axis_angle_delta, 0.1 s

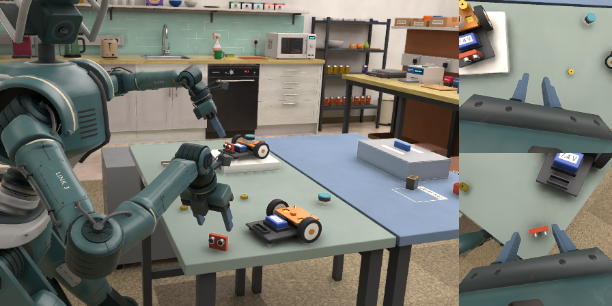R 424 -106 72, 23 42 -87, 88 -47 1, 64. L 457 397 173, 50 -1 -87, -1 -100 0, 27. Base. Camera 390 -1156 535, 6 96 -27, 100 -5 3

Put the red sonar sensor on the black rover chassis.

right position: 0.5 0.3 -0.8; rotation: -0.18 0.66 -0.73 0.4
left position: 0.0 0.0 0.0
